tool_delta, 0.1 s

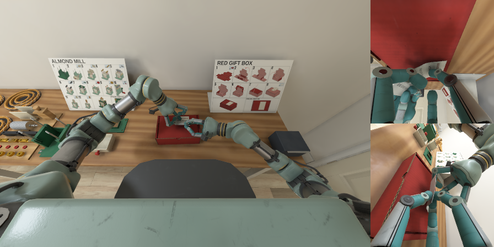R 10 497 337, -90 28 34, 15 -53 83, 0, tips 0 -8 147, 5 4 146, -7 5 146. L -31 522 395, 49 87 1, -46 25 85, 9, tips 0 0 146, 16 -9 108, -17 -9 108. Base. Head 0 55. Camera 616, 0 82 57, 100 0 0

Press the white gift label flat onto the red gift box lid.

R501500501500500500500t500510495i489492493m511493493 L505500513500500500500t500500500i500500500m500500500 B500500500
